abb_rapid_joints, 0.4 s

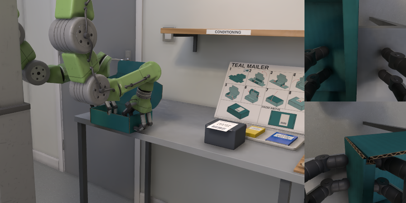R joints 1 -11 19 93 155 123 51, 416 -125 815, 2 30 -95, 2 95 30, 13, tips 18 -15 128, 18 13 127, -18 13 126, -18 -15 128. L joints -14 -1 20 82 137 125 59, 461 96 817, 1 -2 -100, 3 100 -2, 72, tips 18 44 147, 18 -44 146, -18 -45 147, -18 44 147. Torso joints 773. Base. Camera -557 -908 1211, 79 57 -22, 58 -81 2
T_ROB_R: MoveAbsJ [0.6,-11.0,18.7,92.9,155.0,123.3,50.9], vmax, fine, tool0;
T_ROB_R: g_MoveTo 12.5;
T_ROB_R: Set_thumb [17.9,-15.4,127.8];
T_ROB_R: Set_index [18.4,13.2,126.7];
T_ROB_R: Set_middle [-18.4,13.1,126.3];
T_ROB_R: Set_ring [-18.4,-15.4,127.6];
T_ROB_L: MoveAbsJ [-14.2,-0.8,19.9,81.9,137.1,125.1,58.5], vmax, fine, tool0;
T_ROB_L: g_MoveTo 72.5;
T_ROB_L: Set_thumb [18.3,44.0,146.7];
T_ROB_L: Set_index [18.4,-44.5,146.4];
T_ROB_L: Set_middle [-18.4,-45.1,146.7];
T_ROB_L: Set_ring [-18.4,44.2,146.6];
Set_torso [772.9];
Set_base [0.0,0.0,0.0];

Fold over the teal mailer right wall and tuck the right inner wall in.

T_ROB_R: MoveAbsJ [-2.7,-10.7,19.3,92.4,149.6,124.1,52.8], vmax, fine, tool0;
T_ROB_R: g_MoveTo 0.0;
T_ROB_R: Set_thumb [18.9,-5.4,122.8];
T_ROB_R: Set_index [18.4,-0.4,118.9];
T_ROB_R: Set_middle [-18.4,-1.7,117.5];
T_ROB_R: Set_ring [-18.4,1.6,118.6];
T_ROB_L: MoveAbsJ [-15.6,-0.2,18.5,80.6,136.0,122.8,61.6], vmax, fine, tool0;
T_ROB_L: g_MoveTo 88.4;
T_ROB_L: Set_thumb [18.1,44.0,146.5];
T_ROB_L: Set_index [18.4,-59.9,147.2];
T_ROB_L: Set_middle [-18.4,-38.2,146.8];
T_ROB_L: Set_ring [-18.4,44.1,146.6];
Set_torso [771.8];
Set_base [0.0,-0.1,0.0];
